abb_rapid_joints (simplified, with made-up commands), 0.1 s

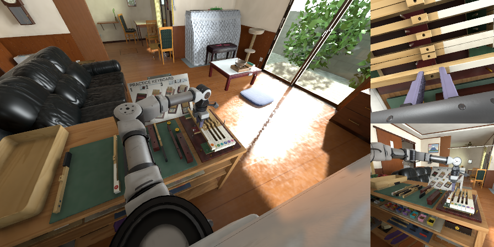R joints -11 93 97 89 86 83 13, 711 -309 101, -1 -1 -100, -100 0 1, 28. Torso joints 626. Base. Camera 245 -29 659, 65 -25 -72, -37 -93 0
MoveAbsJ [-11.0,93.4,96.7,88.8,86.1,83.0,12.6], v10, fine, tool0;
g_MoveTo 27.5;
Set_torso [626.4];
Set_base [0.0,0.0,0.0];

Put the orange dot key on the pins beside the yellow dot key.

MoveAbsJ [-10.9,93.0,97.1,88.5,86.5,82.6,12.7], v30, fine, tool0;
g_MoveTo 0.0;
Set_base [-0.1,0.0,0.0];
